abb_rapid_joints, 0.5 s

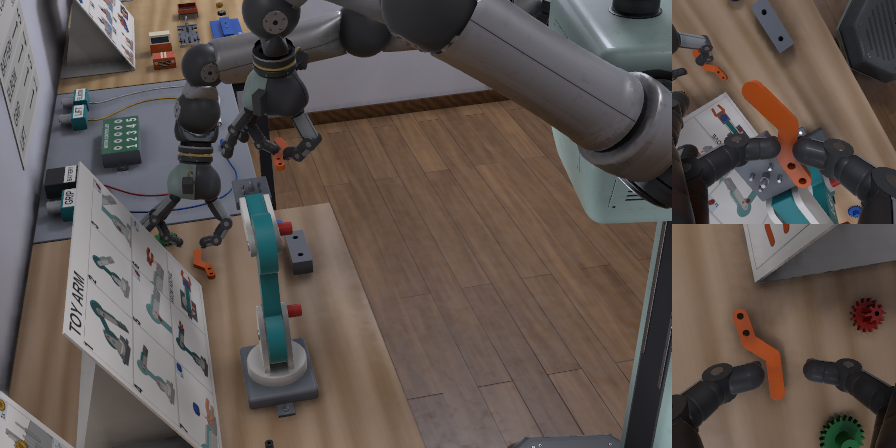R joints 85 17 -91 41 -69 18 110, 727 -121 38, 11 40 -91, 99 7 15, 27, tips 0 -23 129, 23 99 132, 0 21 131, -23 103 129. L joints 128 11 -111 87 -69 37 141, 549 -6 269, 3 -14 -99, -89 45 -9, 8, tips 0 15 130, 23 -78 145, 0 -10 130, -23 -78 145. Torso joints 665. Base. Camera 442 1162 876, 2 -85 -53, -100 0 -4
T_ROB_R: MoveAbsJ [85.4,17.3,-90.8,41.2,-69.0,17.5,110.2], vmax, fine, tool0;
T_ROB_R: g_MoveTo 26.7;
T_ROB_R: Set_thumb [0.0,-23.1,129.0];
T_ROB_R: Set_index [23.0,99.4,132.0];
T_ROB_R: Set_middle [0.0,21.3,130.8];
T_ROB_R: Set_ring [-23.0,102.6,129.0];
T_ROB_L: MoveAbsJ [127.7,11.2,-110.8,87.1,-69.3,37.4,141.5], vmax, fine, tool0;
T_ROB_L: g_MoveTo 7.8;
T_ROB_L: Set_thumb [0.0,15.4,129.5];
T_ROB_L: Set_index [23.0,-77.8,145.2];
T_ROB_L: Set_middle [0.0,-10.1,130.5];
T_ROB_L: Set_ring [-23.0,-78.1,145.4];
Set_torso [664.7];
Set_base [0.0,0.0,0.0];

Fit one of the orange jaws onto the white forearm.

T_ROB_R: MoveAbsJ [83.7,19.0,-89.0,44.3,-67.9,14.4,113.5], vmax, fine, tool0;
T_ROB_R: g_MoveTo 27.1;
T_ROB_R: Set_thumb [0.0,-23.4,129.1];
T_ROB_R: Set_index [23.0,104.0,127.5];
T_ROB_R: Set_middle [0.0,21.6,131.1];
T_ROB_R: Set_ring [-23.0,103.2,128.2];
T_ROB_L: MoveAbsJ [127.3,11.0,-111.9,85.0,-69.3,37.8,139.3], vmax, fine, tool0;
T_ROB_L: g_MoveTo 0.0;
T_ROB_L: Set_thumb [0.0,-2.6,115.5];
T_ROB_L: Set_index [23.0,-77.7,145.3];
T_ROB_L: Set_middle [0.0,14.9,112.5];
T_ROB_L: Set_ring [-23.0,-78.0,145.4];
Set_base [0.1,0.0,0.0];
